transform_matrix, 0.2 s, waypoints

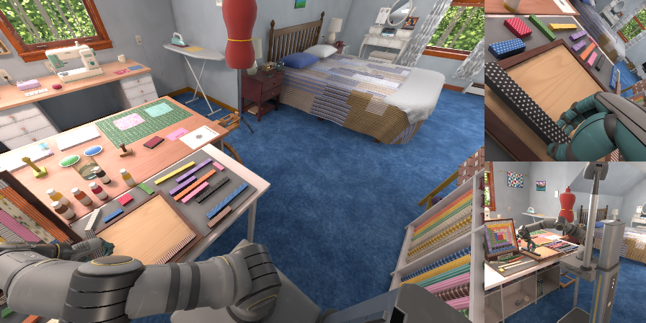R 455 257 60, 0 10 -100, 0 -100 -10, 18, tips 13 25 104, 20 55 105, 6 55 105. Base. Camera -4 100 669, 49 -52 -69, -73 -69 0
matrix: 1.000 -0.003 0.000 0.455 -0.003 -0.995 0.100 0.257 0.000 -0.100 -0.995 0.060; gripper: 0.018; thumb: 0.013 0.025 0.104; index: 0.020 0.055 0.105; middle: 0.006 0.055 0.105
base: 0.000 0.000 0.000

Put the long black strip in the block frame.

matrix: 0.999 0.011 0.042 0.455 0.006 -0.994 0.110 0.259 0.043 -0.110 -0.993 0.051; gripper: 0.004; thumb: 0.014 0.034 0.102; index: 0.019 0.050 0.104; middle: 0.006 0.050 0.103
base: -0.001 0.000 0.000
